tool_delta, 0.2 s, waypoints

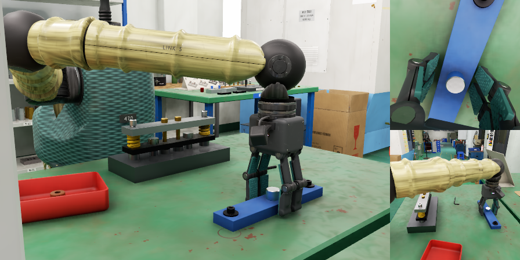R 138 255 667, 0 100 0, -64 0 77, 61. Base. Camera 1125, 0 19 98, 100 0 0

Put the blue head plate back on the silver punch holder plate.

R500500500500500500460 B500500500
